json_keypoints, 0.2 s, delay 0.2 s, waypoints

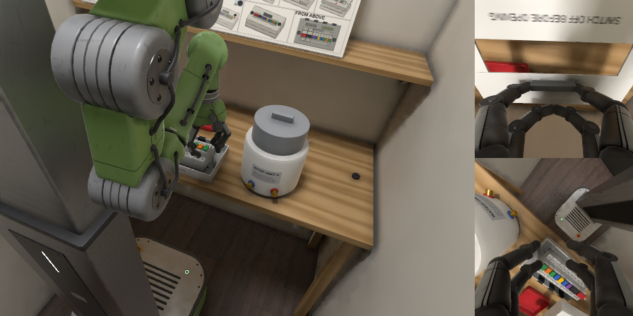R 195 -189 957, 0 0 -100, -71 71 0, 39, tips 19 -28 147, 18 27 147, -18 27 147, -18 -27 146. L 452 126 928, 28 0 -96, -6 100 -1, 63, tips 18 38 146, 18 -41 146, -18 -5 139, -18 5 139. Base. Camera -312 -427 1442, 70 20 -68, 35 -93 8
{"right": {"points": [194.7, -189.2, 1077.0, 215.5, -210.0, 957.0, 173.7, -168.3, 957.1], "thumb": [18.5, -27.8, 146.8], "index": [18.4, 27.3, 146.8], "middle": [-18.4, 27.4, 146.6], "ring": [-18.4, -27.1, 146.2]}, "left": {"points": [418.5, 125.3, 1042.9, 449.5, 166.9, 927.1, 454.6, 84.5, 928.3], "thumb": [18.2, 37.8, 146.1], "index": [18.4, -40.9, 146.1], "middle": [-18.4, -4.9, 138.8], "ring": [-18.4, 5.3, 138.8]}, "base": [0.0, 0.0, 0.000]}

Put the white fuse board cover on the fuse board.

{"right": {"points": [193.7, -187.7, 1077.3, 215.6, -209.5, 957.6, 173.3, -168.0, 957.0], "thumb": [18.5, -27.7, 146.4], "index": [18.4, 27.3, 146.6], "middle": [-18.4, 27.7, 146.6], "ring": [-18.4, -27.4, 146.2]}, "left": {"points": [366.8, 28.7, 1055.8, 396.6, 62.5, 939.4, 400.9, -6.0, 940.9], "thumb": [18.3, -3.9, 131.4], "index": [18.4, 16.9, 120.7], "middle": [-18.4, 14.2, 126.9], "ring": [-18.4, -13.6, 127.8]}, "base": [-0.6, -0.4, 0.000]}
